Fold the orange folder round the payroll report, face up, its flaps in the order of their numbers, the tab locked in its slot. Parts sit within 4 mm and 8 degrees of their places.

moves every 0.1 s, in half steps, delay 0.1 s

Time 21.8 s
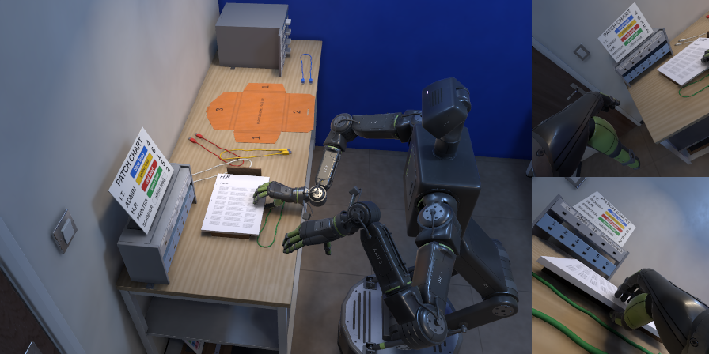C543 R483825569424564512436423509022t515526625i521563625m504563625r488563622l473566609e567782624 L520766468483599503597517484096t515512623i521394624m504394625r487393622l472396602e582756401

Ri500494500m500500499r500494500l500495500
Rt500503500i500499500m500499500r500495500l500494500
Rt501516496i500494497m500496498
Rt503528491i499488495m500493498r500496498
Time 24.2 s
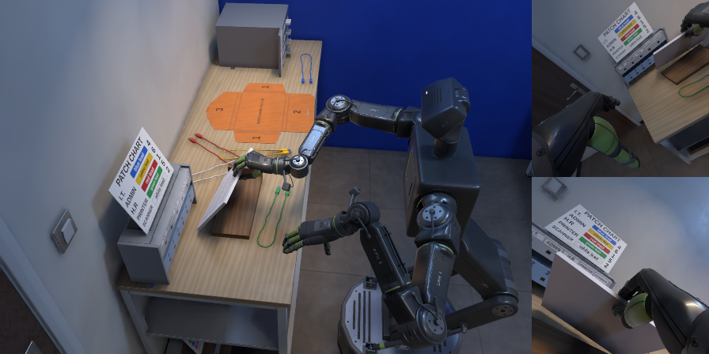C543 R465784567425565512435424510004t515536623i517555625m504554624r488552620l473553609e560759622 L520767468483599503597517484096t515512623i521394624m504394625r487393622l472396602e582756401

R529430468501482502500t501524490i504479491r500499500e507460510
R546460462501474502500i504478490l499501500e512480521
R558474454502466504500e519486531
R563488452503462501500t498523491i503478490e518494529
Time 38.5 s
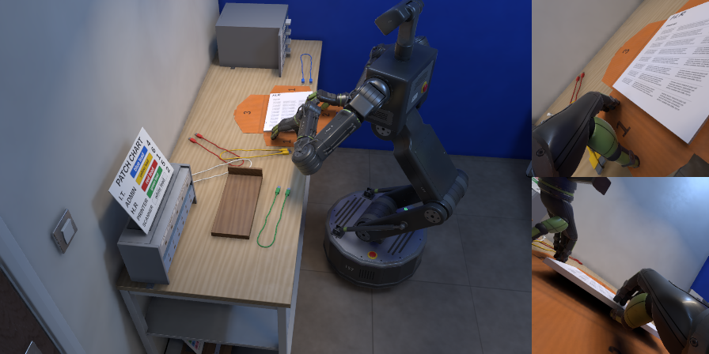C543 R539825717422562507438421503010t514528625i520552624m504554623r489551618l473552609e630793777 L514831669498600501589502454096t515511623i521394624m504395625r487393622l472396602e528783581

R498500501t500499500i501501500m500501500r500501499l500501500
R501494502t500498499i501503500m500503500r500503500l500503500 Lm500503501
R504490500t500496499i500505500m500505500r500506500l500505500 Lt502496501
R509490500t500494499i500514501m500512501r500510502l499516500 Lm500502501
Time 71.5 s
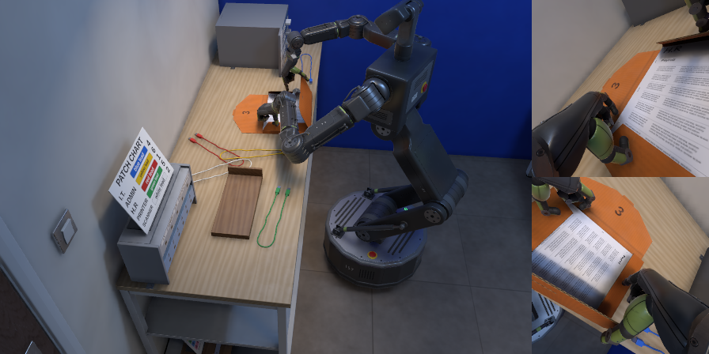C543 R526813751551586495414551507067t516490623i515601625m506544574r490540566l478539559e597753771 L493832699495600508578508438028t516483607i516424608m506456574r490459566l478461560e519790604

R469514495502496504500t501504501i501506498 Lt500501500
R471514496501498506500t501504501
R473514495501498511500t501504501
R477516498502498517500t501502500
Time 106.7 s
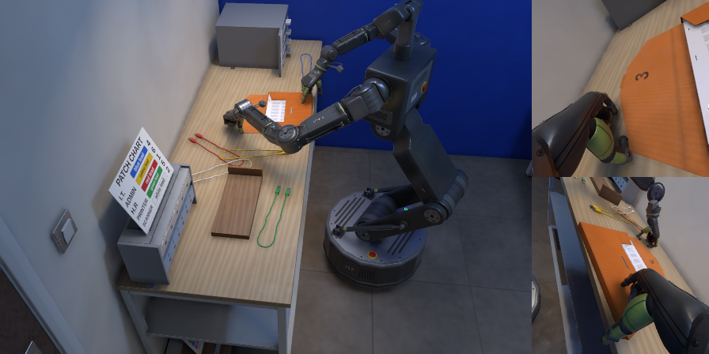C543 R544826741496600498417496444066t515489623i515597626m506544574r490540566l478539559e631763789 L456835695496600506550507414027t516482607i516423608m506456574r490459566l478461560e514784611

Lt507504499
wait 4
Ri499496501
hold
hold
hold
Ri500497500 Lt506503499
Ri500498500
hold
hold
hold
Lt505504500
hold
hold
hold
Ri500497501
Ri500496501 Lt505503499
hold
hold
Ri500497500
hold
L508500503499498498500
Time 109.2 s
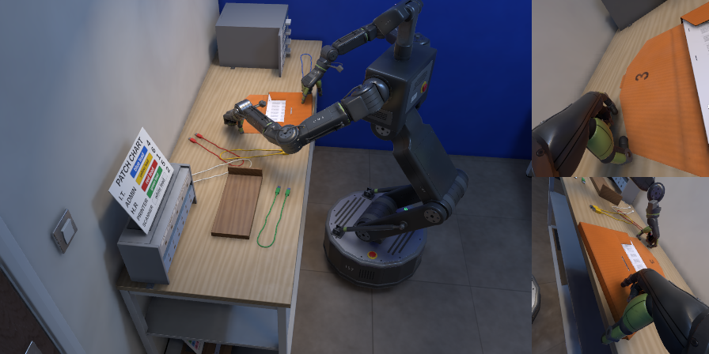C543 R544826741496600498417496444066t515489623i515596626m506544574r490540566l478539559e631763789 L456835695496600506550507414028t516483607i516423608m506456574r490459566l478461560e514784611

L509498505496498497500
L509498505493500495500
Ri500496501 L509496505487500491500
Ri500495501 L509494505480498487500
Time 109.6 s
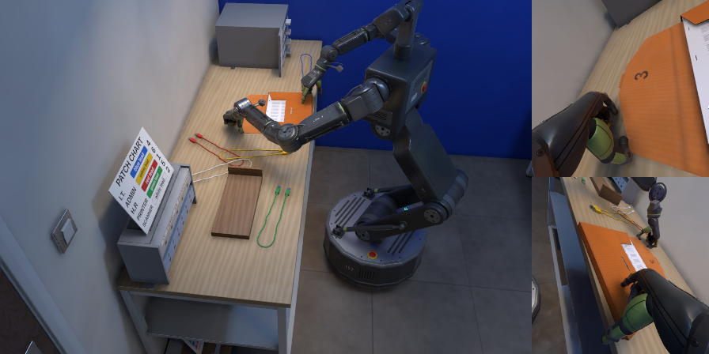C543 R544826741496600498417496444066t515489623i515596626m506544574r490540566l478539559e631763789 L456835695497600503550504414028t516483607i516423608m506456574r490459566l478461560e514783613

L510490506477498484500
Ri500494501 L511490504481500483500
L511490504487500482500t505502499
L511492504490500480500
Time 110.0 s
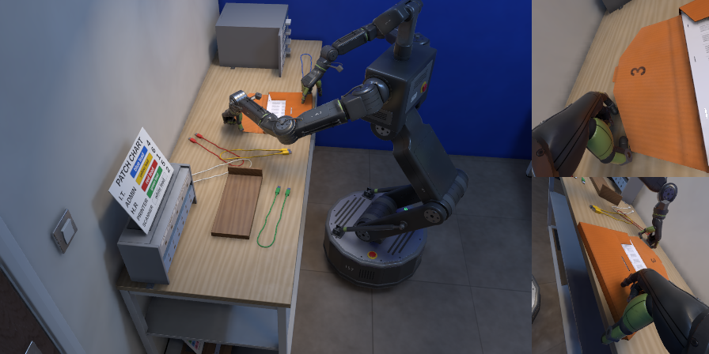C543 R544826741496600498417496444065t515489623i516596626m506544574r490540566l478539559e631763789 L457834694509599488549485414028t515483607i516423608m506456574r490459566l478461560e511780621

Ri500493501 L509492505492500479500
L512482506501498479500
L515472504509496482500
L521464501514494489500
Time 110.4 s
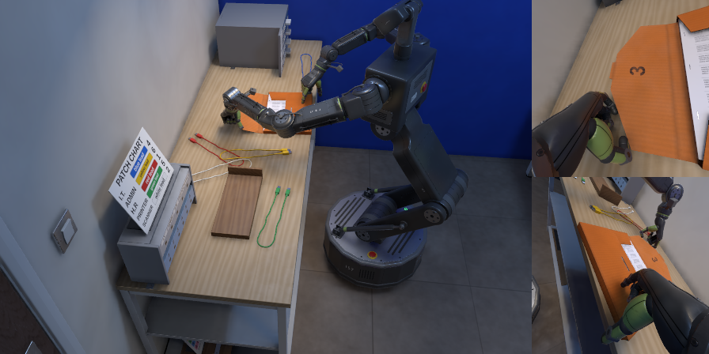C543 R544826741496600498417496444065t515489623i516595626m506544574r490540566l478539559e631763789 L458832694523596486547477415028t515483606i516423608m506456574r490459566l478461560e510778627

L525458501515492495500
L530456503515490504500
L537454502515490508500
L545456501513492509500e508496434
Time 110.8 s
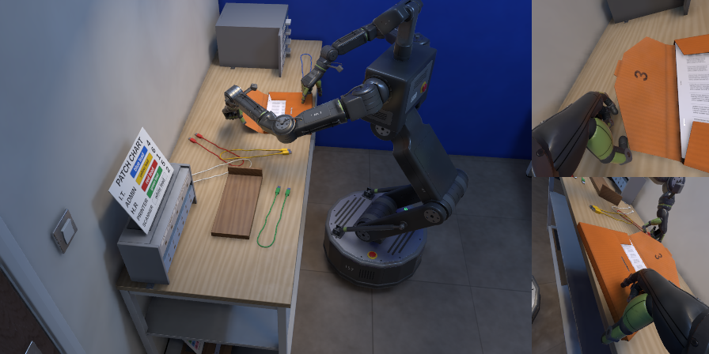C543 R544826740496600498417496444065t515489623i515595626m506544574r490540566l478539559e631763789 L462823694524597498552486416028t515482606i516423608m506456574r490459566l478461560e510778620

L549462501510492511500t506503500
L552470502507492510500
L552478502506492508500
L549488501505494506500
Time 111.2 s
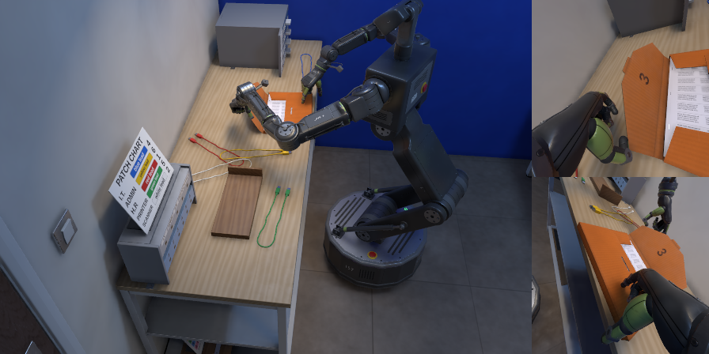C543 R544826740496600498417496444065t515489623i515595626m506544574r490540566l478539559e631763789 L470815693516598506557496418028t516483606i516423608m506456574r490459566l478461560e512776607

L543494501505494506500
L533502504
L525506506
hold
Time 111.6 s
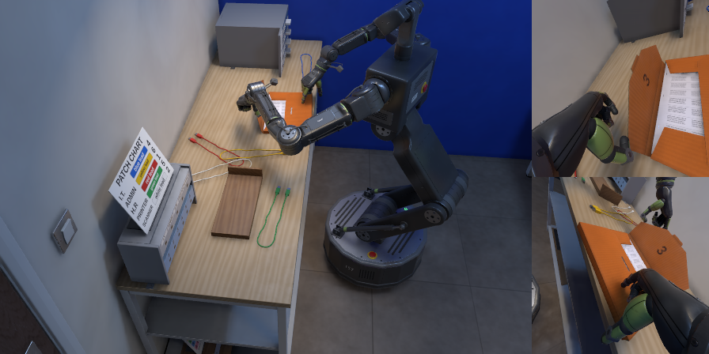C543 R544826740496600498417496444065t515489623i515596626m506544574r490540566l478539559e631763789 L476812692512599510559501420028t517483607i516423608m506456574r490459566l478461560e514776600

L512510506
Lt503501499
hold
hold
Ri501494502
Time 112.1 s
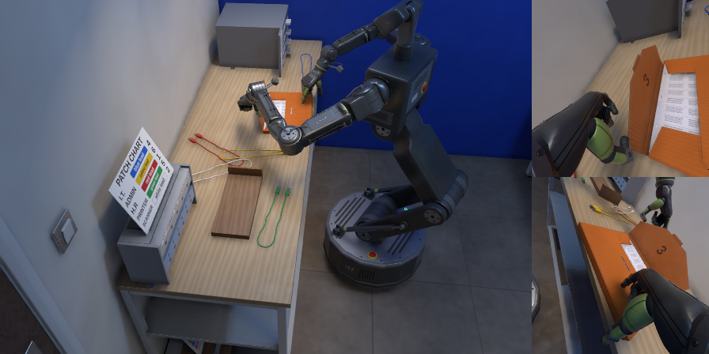C543 R544826740496600498417496444065t515489623i515595626m506544574r490540566l478539559e631763789 L477812692513599510559500419028t517483606i516423608m506456574r490459566l478461560e514776600

Lt502501500
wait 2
Ri501495501
Ri501496500 Lt502501500
Ri501497500
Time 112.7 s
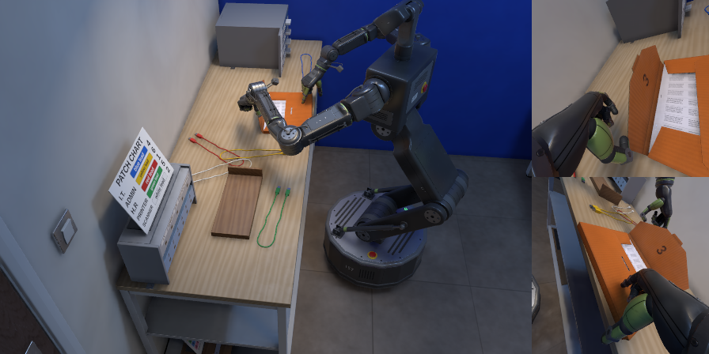C543 R544826741496600498417496444065t515489623i515595627m506544574r490540566l478539559e631763789 L477812692513599510559500419028t516483606i516423608m506456574r490459566l478461560e514776600

Ri501498500
hold
Ri501497501
hold
Ri501496501
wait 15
Ri501496501
hold
Lt503502500
hold
hold
hold
hold
Lt503501500
Ri501497500
hold
hold
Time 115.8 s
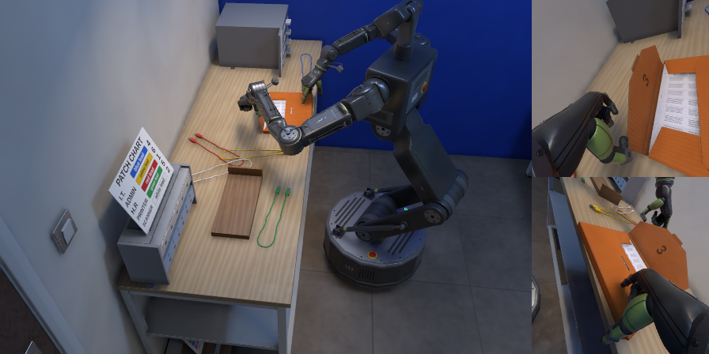C543 R544826741496600498417496444065t515489623i516596626m506544574r490540566l478539559e631763789 L477812692513599510559500420028t516483606i516423608m506456574r490459566l478461560e514776600

hold
Ri500496501
Ri500495501
Ri500494502
hold
Ri501493501 Lt504502500
Ri501494501
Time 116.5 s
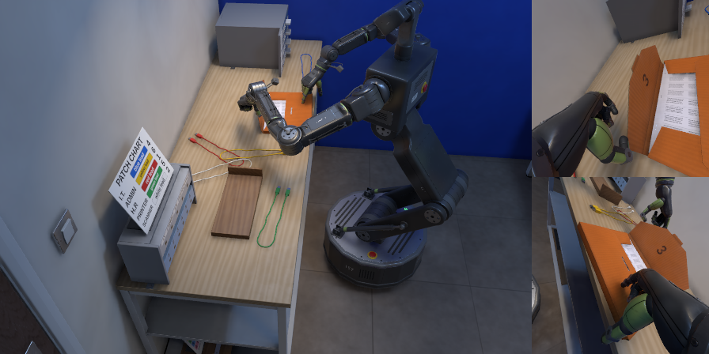C543 R544826741496600498417496444065t515489623i515596626m506544574r490540566l478539559e631763789 L477812692513599510559500420028t516483606i516423608m506456574r490459566l478461560e514776600

Ri501495501
L495512507498498501500
L474514506497494504500
L459518507496490506500t502501500
Ri501496501 L452522507493486508500
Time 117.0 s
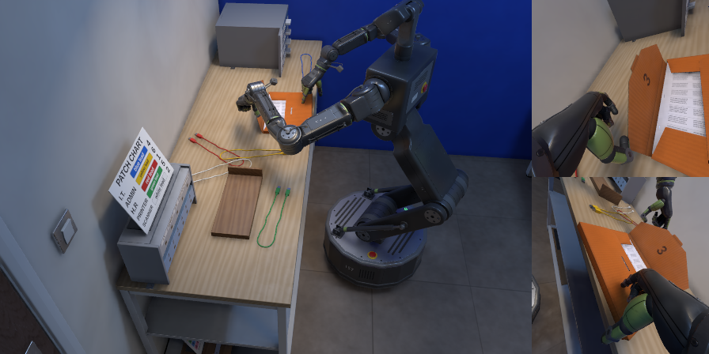C543 R544826741496600498417496444065t515489623i515596626m506544574r490540566l478539559e631763789 L474812692512599509561500420028t517483606i516423608m506456574r490459566l478461560e514776601

L455520504492482511500
Ri501497500 L456510497490480511500
L466496499493478512500t499500500
Ri500497500 L487484511499480512500t498499500
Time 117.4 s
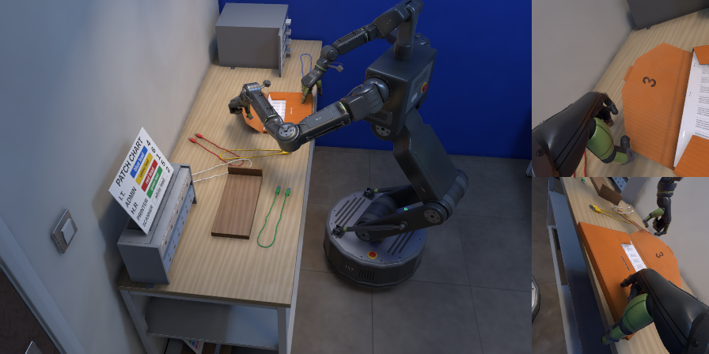C543 R544826741496600498417496444065t515489623i516596626m506544574r490540566l478539559e631763789 L464816693504600504569500428029t519483607i516423608m506456574r490459566l478461560e512777606

L502480521504482513500t498499500
L507478523504482513500
Ri500496501 L507482528503482512500
Ri500495501 L505488533503484512500
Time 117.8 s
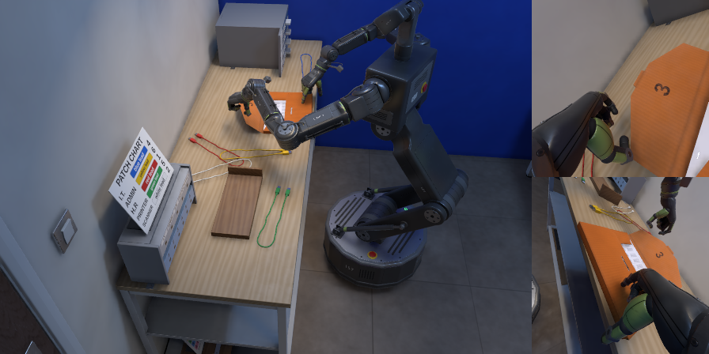C543 R544826741496600498417496444066t515489623i516597626m506544574r490540566l478539559e631763789 L462813696495600505579507438028t517483607i516423608m506456574r490459566l478461560e512777609

Ri500494501 L504494536502484513500
L503496534502484513500
Ri500494501 L501500544501480515500
Ri500493501 L502506559500474518500e499514572
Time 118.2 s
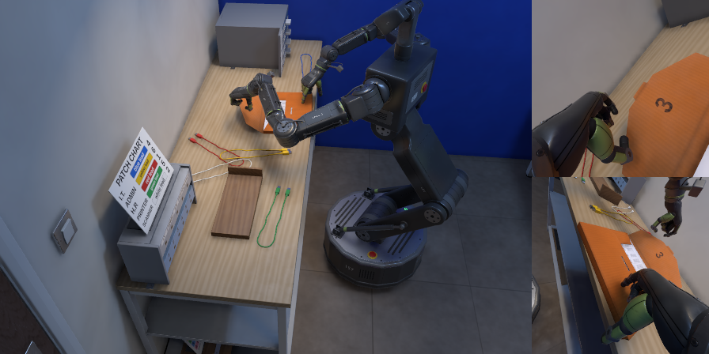C543 R544826741496600498417496444066t515489623i516596626m506544574r490540566l478539559e631763789 L462811703485599506584515449028t516483607i516423608m506456574r490459566l478461560e511779616

L498512565499470516500
L491522560494472512500
L484536545490476498500
L481544529490484480500
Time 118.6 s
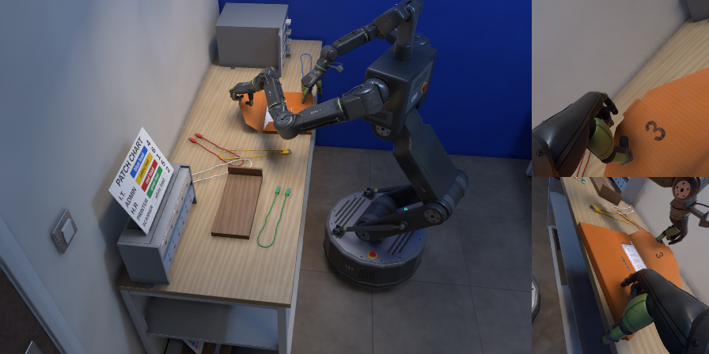C543 R544826741496600498417496444065t515489623i516596626m506544574r490540566l478539559e631763789 L461814716474597500591524466028t516483607i516423608m506456574r490459566l478461560e512782633

L478548515490492469500
L478550506490496465500
L479548503492496464500
L481550502492496466500
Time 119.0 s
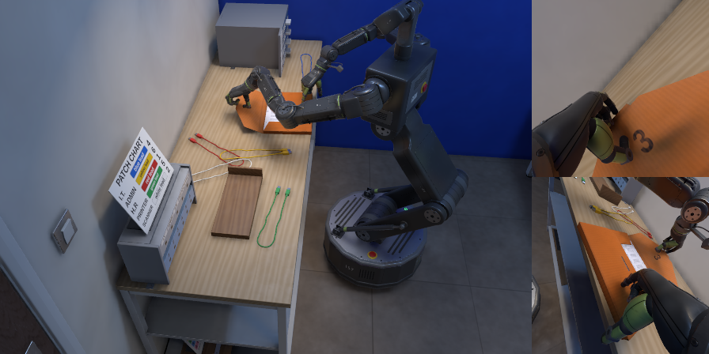C543 R544826741496600498417496444065t515489623i516596626m506544574r490540566l478539559e631763789 L457825720494599490596503473028t516483607i516423608m506456574r490459566l478461560e515781648

L487538502492498475500
L496518500497498488500
Lt499500500
Ri499493502 L498500496
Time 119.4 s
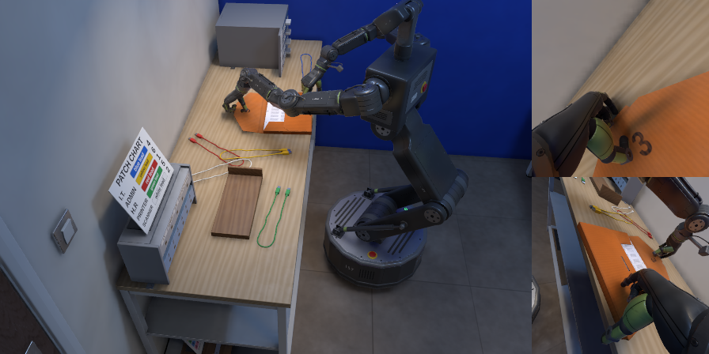C543 R544826741496600498417496444066t515489623i516596626m506544574r490540566l478539559e631763789 L455833721513598486596484475028t516482607i516423608m506456574r490459566l478461560e518777660

hold
hold
hold
Ri500495501
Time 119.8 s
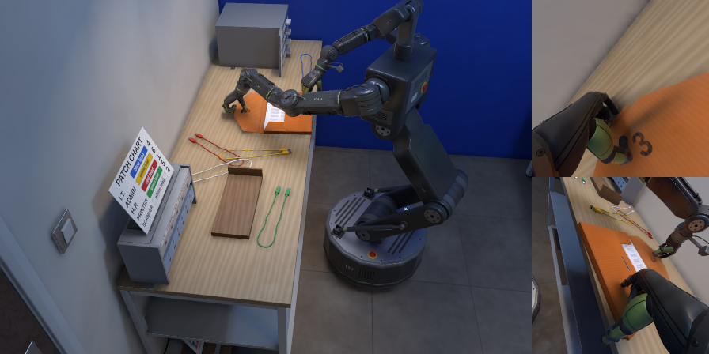C543 R544826741496600498418496444065t515489623i515596627m506544574r490540566l478539559e631763789 L455833720512598486596484475028t516483607i516423608m506456574r490459566l478461560e518777659

Lt500501499
Ri500496500
Ri500497500
Ri500498500
Lt501501500
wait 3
Ri500496501
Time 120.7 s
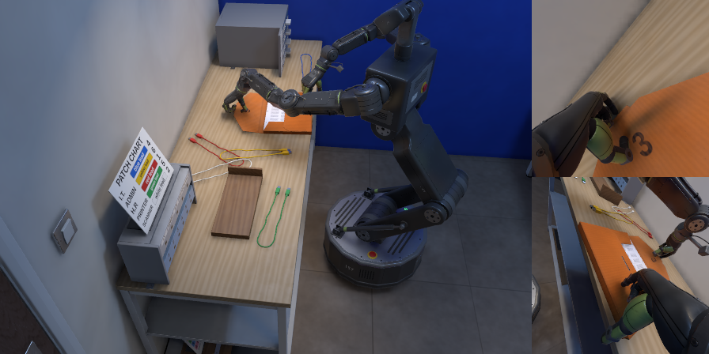C543 R544826741496600498417496444066t515489623i515597626m506544574r490540566l478539559e631763789 L455833720512598486596485475028t516483607i516423608m506456574r490459566l478461560e518777659

hold
hold
hold
hold
Ri500496501 Lt500500499
hold
hold
hold
Lt499501500
Ri500497500
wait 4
Ri500496501
Ri500495501 L507500497499500498500
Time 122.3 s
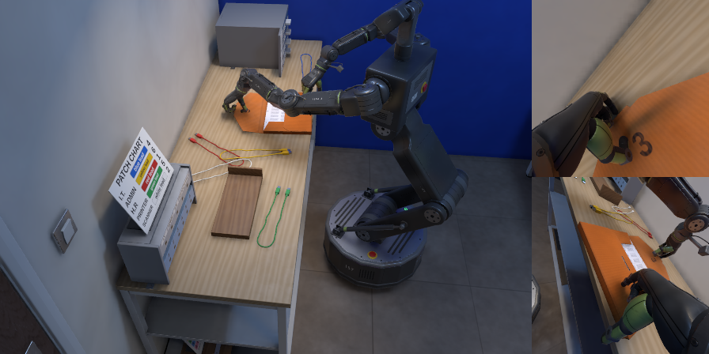C543 R544826741496600498417496444066t515489623i515598625m506544574r490540566l478539559e631763789 L455833720512598486596485475028t516483606i516423608m506456574r490459566l478461560e518777659

Ri500494501 L519502493497496495500t501500500
L521502492499496498500
Ri500493501 L513502494503498507500
Ri500493502 L507502497504502513500
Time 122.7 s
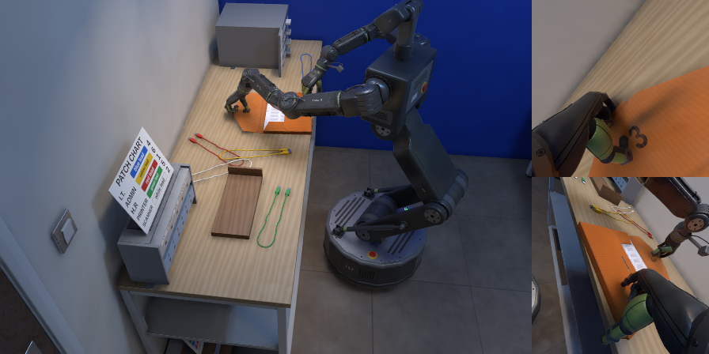C543 R544826741496600498417496444066t515489623i515597626m506544574r490540566l478539559e631763789 L458833720514598485596483477028t516483606i516423608m506456574r490459566l478461560e517778657

Ri500492502 L501504497504502513500
L499506498503500510500i500501500
Ri500493501 L499508498502500508500
L499510498501502506500i501503499
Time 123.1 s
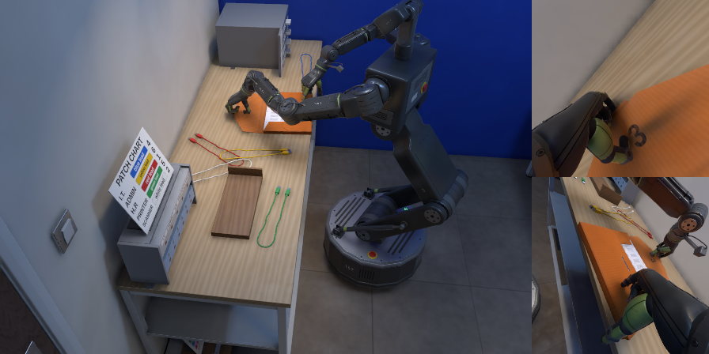C543 R544826741496600498417496444066t515489623i515596626m506544574r490540566l478539559e631763789 L458834719505599488597492476028t516482606i516422609m506456574r490459566l478461560e517782652

Ri500494501 L499512498t500501500i501503498
L500510500501500506500i501504497
L502506499503500512500
L504502498505502515500e495508476
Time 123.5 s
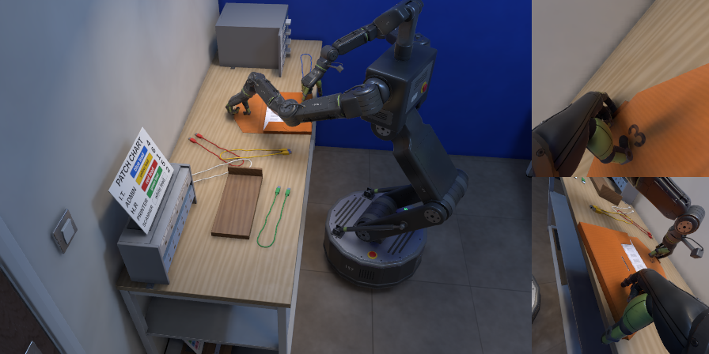C543 R544826741496600498417496444066t515489623i515597626m506544574r490540566l478539559e631763789 L458835719502599488597496476028t516482606i516422608m506456574r490459566l478461560e517783652

L505502497504502513500i500504498
L508502498503502510500t500502500
L510502497501502506500
Ri500495501 L511500499i501505498
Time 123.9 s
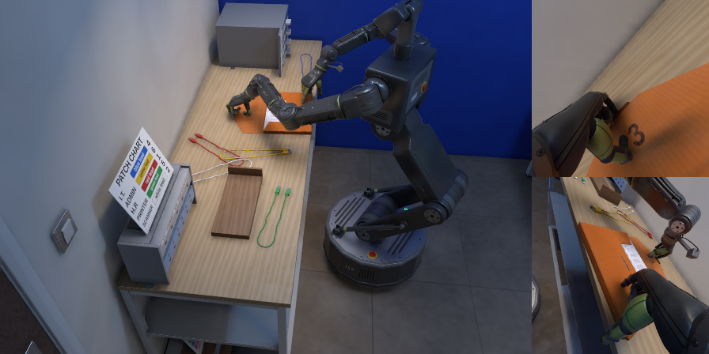C543 R544826741496600498418496444065t515489623i515596626m506544574r490540566l478539559e631763789 L458835719494599491597504475028t516482606i516422607m506456574r490459566l478461560e516784648

L511502499t500502500
L511502499500500500500
L513502500501500497500t500501500
Ri500496501 L515502499i501507499
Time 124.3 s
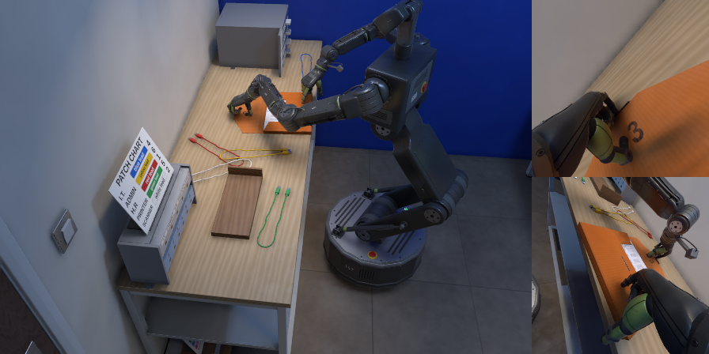C543 R544826741496600498418496444065t515489623i515596626m506544574r490540566l478539559e631763789 L459835719493599491597505475030t516483607i516421607m506456574r490459566l478461560e516785646

L515502499499500498500
L513502500498500496500t500499500i501509499
Ri500497500
Ri500497500 L496500502501500502500i499499501
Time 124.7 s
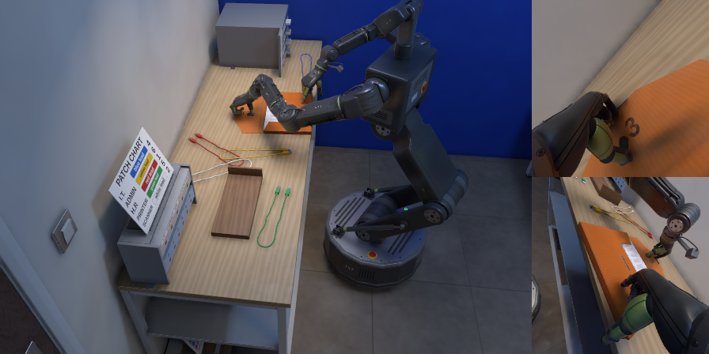C543 R544826741496600498417496444066t515489623i515597626m506544574r490540566l478539559e631763789 L462835719495599490597503475026t516483607i517428606m506456574r490459566l478461560e516786646

Ri500497500 L489498501501500506500i499496501
L484496499502502508500i499495501
L481496498502502508500
Ri500496501 L481492498500500500500
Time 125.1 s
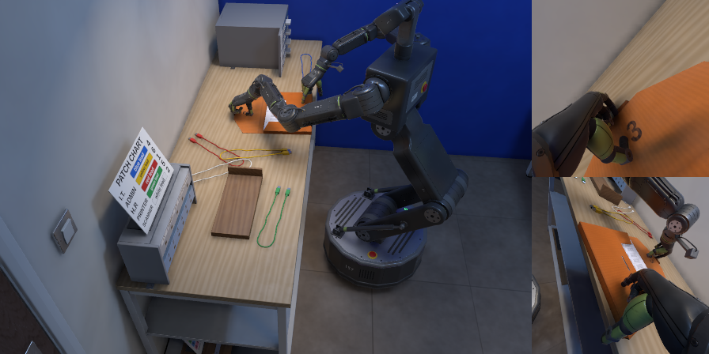C543 R544826741496600498417496444066t515489623i515598625m506544574r490540566l478539559e631763789 L459835719491599491596507474027t516483607i516425607m506456574r490459566l478461560e516786646

Ri500495501 L480486496496500487500
L485482496495500476500
Ri500494501 L487482495493498472500
L491480482495502476500t499506506i499494507
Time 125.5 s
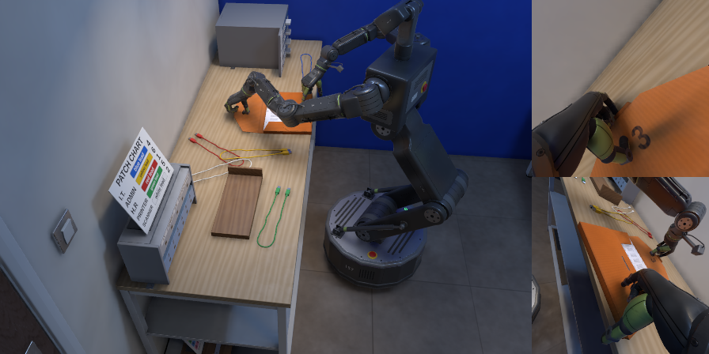C543 R544826741496600498417496444066t515489623i515597626m506544574r490540566l478539559e631763789 L456833719499599489597498474028t516483607i516424608m506456574r490459566l478461560e516782650

Ri500493501 L497474461498506483500
Ri500493502 L502484444501508488500t499505504
Ri500492502 L508504443501508493500t500502502
L511516459499506494500
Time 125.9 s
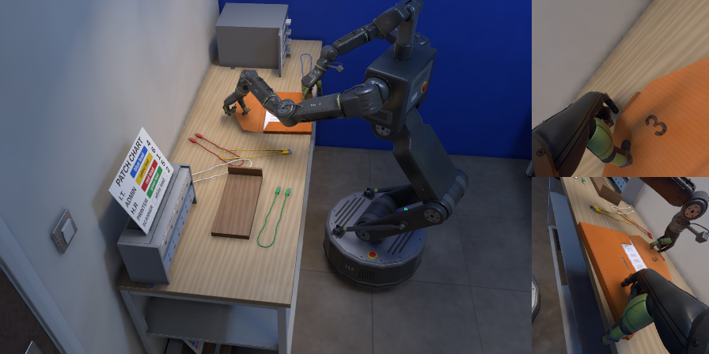C543 R544826741496600498418496444066t515489623i515596626m506544574r490540566l478539559e631763789 L456829710513598487594484471036t515488612i515417614m506456574r490459566l478461560e514779646

L507510481
Ri501494501
Ri501495501
hold
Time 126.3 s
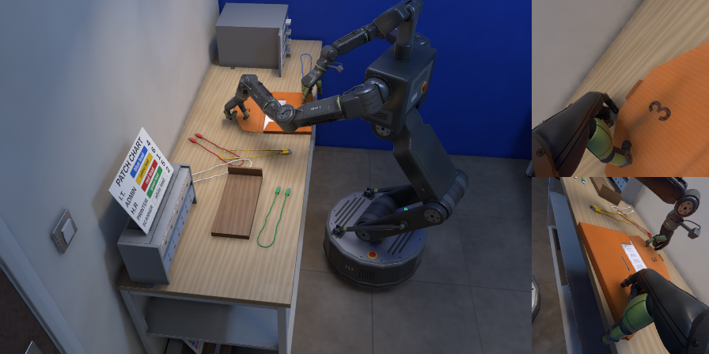C543 R544826741496600498417496444065t515489623i515596626m506544574r490540566l478539559e631763789 L457831706515598486593482469037t515489613i515417614m506456574r490459566l478461560e513781640

Ri500496501
hold
Ri500496500
Ri500497500
Ri500498500
hold
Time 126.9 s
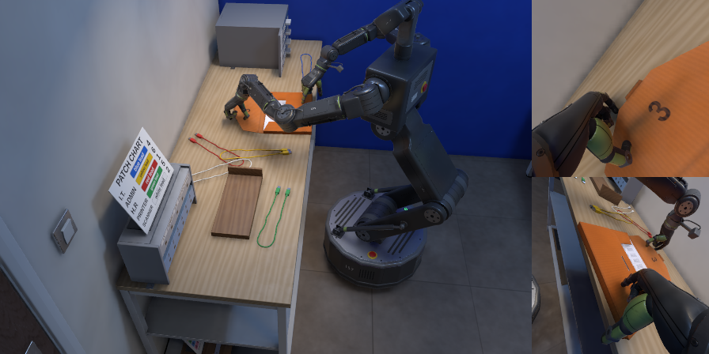C543 R544826741496600498417496444066t515489623i515597626m506544574r490540566l478539559e631763789 L457831706515598486593482469037t515489613i515417614m506456574r490459566l478461560e513781641

Ri500497501
Ri500496501
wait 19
Ri500496501
hold
hold
hold
hold
hold
Ri500497500
hold
hold
hold
hold
Ri500495501
hold
Ri500494501
Ri500493502
hold
Ri500492502
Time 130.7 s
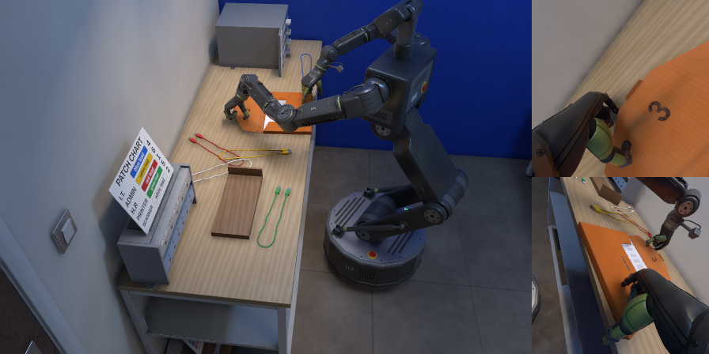C543 R544826741496600498417496444066t515489623i515597626m506544574r490540566l478539559e631763789 L457831706515598486593482469037t515489613i515417614m506456574r490459566l478461560e513781641

hold
Ri500493501
Ri500494501
Ri500495501
L498496505501500502500t500497495i500503495
Ri501496500 L490492525500496504500t500495499i500505499m500500499r500500499l501500499
L483494544502494508500t500489498i501510498m500500497r500500497l501500497
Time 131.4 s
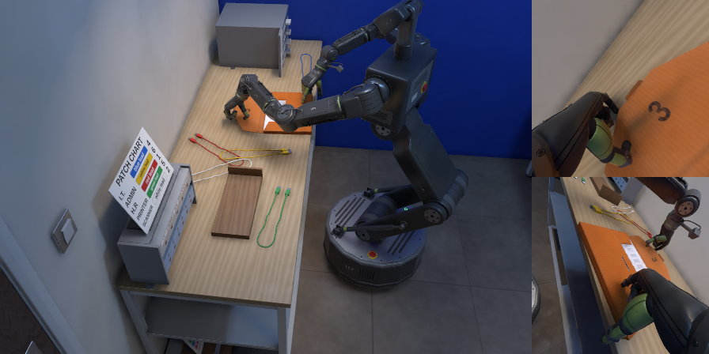C543 R544826741496600498417496444066t515489623i515596626m506544574r490540566l478539559e631763789 L457831707514598486593482469036t515488612i515418613m506456574r490459566l478461560e513781641

Ri501497500 L491508555502492514500t500500499i500499499m500500499r500501500l501500500
L503522552502492519500t500500499i500500499m500500501r500500501l500500501
Ri500495501 L512522534502494523500t501493499i501506498m500500499r500500499l500500499
Ri500494502 L516518515504498522500t502483496i503517494m500500497r500500497
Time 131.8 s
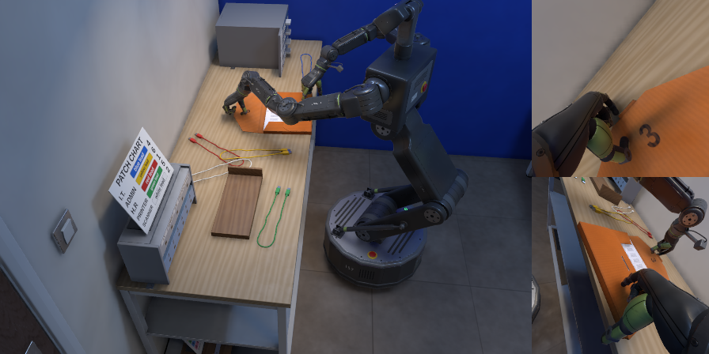C543 R544826741496600498417496444066t515489623i516597625m506544574r490540566l478539559e631763789 L455832716508599488596489473028t515483610i516423611m506456572r490460565l479461558e516780651

Ri500493502 L516510501504500513500t502482495i503517493r500500497l501500497
Ri500492502 L514506498503500505500t500507498i500494498m500500503r500500502l500500502
L515504499502500504500t500514499i499490498r500500502l500500502
Ri500494501 L518502500t500513500i499490498r500500502
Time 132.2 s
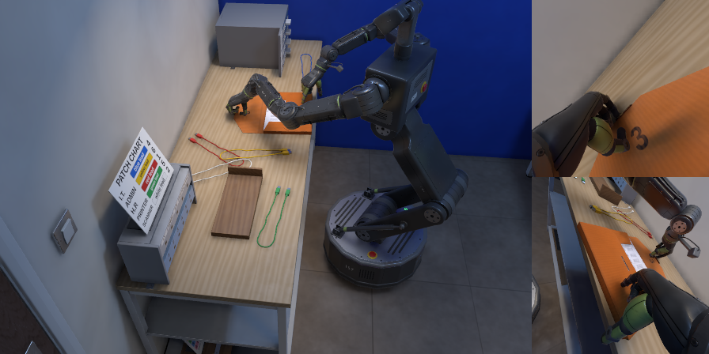C543 R544826741496600498417496444065t515489623i516596626m506544574r490540566l478539559e631763789 L457835719495599490597502475011t516469606i517430608m506456571r490460563l479461557e517785649

L513498498t500507500i499494499r500500501l500500501e497498493
Ri500495501 L508500498t500504500
L508500498499500498500i500501500
Ri500495501 L510502497498500496500t500500499
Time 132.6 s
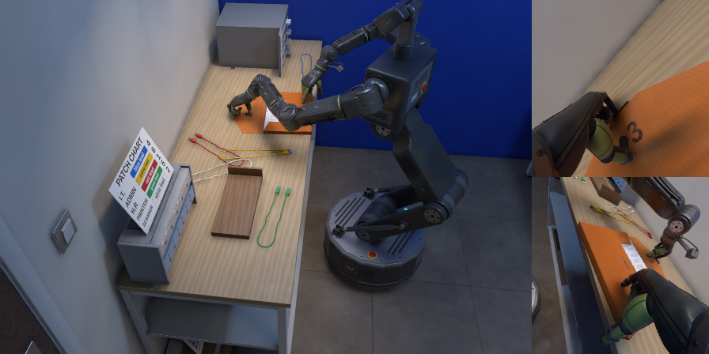C543 R544826741496600498417496444066t515489623i515597626m506544574r490540566l478539559e631763789 L459835719494599491597504475030t516483607i516419607m506456574r490460566l478461559e516785647

Ri500496500 L510502497498500496500t500495499i501507500m500500498r500500499l501500499
L510502497500500496500i501508500m500500497r500500497l501499498
Ri500497500 Lm500500497l501500497
Ri500496501 L506504499t500502500i501506500m500500502r500500501l500500501
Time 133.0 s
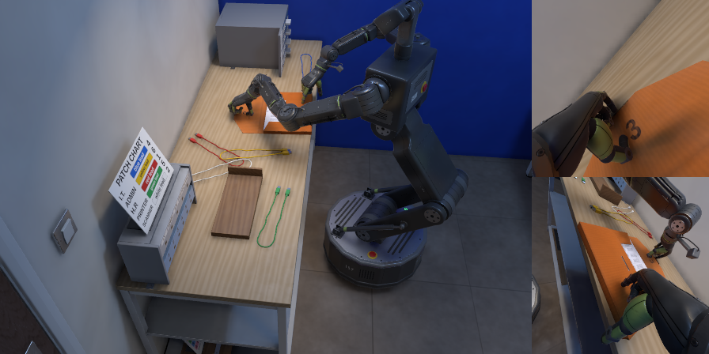C543 R544826741496600498417496444066t515489623i515597626m506544574r490540566l478539559e631763789 L461835719496599490597502475028t516480606i515418607m506456573r490460565l479461558e516785647

Ri500495501 Li501504501
R503516501 Li500501501
Ri500493501 Li500501501
hold
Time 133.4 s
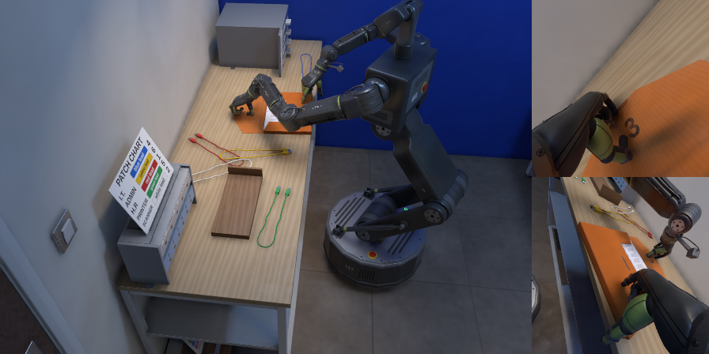C543 R544826741496600498417496444066t515489623i515598626m506544574r490540566l478539559e631763789 L462835719496599490597501475026t516482606i516424607m506456574r490460565l479461559e516785647

Ri501493502
Ri501492502 Li500500501
hold
Li500499501
R500498500500500500500i500493501 L500500500
hold
